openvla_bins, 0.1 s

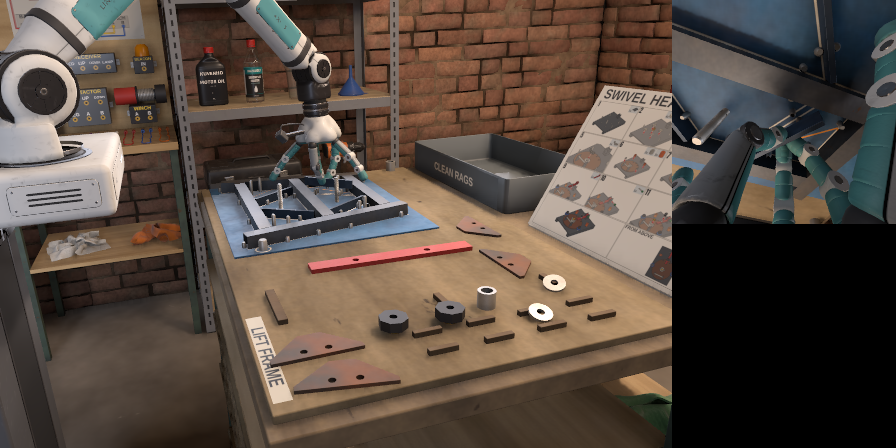R -31 -109 1338, 10 94 33, 30 -34 89, 2, tips 0 -8 146, 112 -36 130, 6 8 146, -5 7 147, -110 -35 131. Base. Camera 394, -4 -94 -33

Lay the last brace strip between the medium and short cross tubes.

128 130 128 127 126 126 33 128 128 128 128 128 128 128 128 128 128 128 128 128 128 128 128 128 128
